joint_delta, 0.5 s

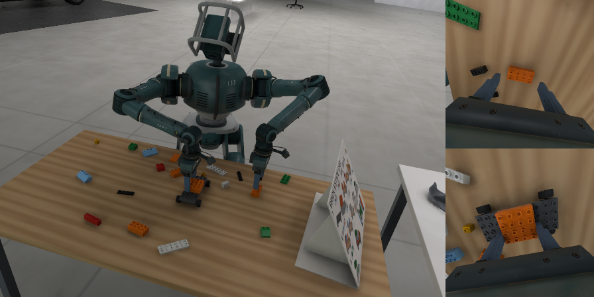R joints 96 29 -103 94 95 -79 -9, 477 -108 49, 0 0 -100, 95 -30 0, 63. L joints 115 32 -128 100 -71 64 123, 467 160 62, 0 -1 -100, 92 -39 1, 79. Torso joints 232. Base. Camera 1531 -118 828, -86 10 -50, 7 99 7

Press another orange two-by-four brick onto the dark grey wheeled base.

R502501500504500500502511 L436500517485449488520500 B500500500
